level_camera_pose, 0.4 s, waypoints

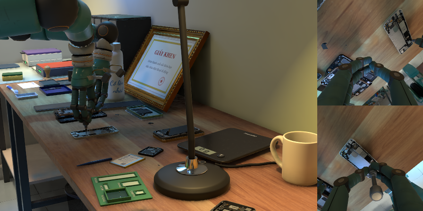R -213 332 1198, 0 100 0, -32 0 -95, 3, tips 0 -10 145, 12 9 146, -12 13 145. L -214 337 1347, -20 95 -23, -33 -29 -90, 0, tips 0 6 145, 12 -4 146, -12 -3 146. Base. Camera 391, -1 25 97, 100 2 0
R447583550500600500468500405003t500500500i500500500m500500500 L446584587480595477467471410000t500500500i500500500m500500500 B500500500

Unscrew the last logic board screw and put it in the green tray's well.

R447584550500600500468500405000t500514494i500495498m500482492 Lt500498499i500502499m500502500
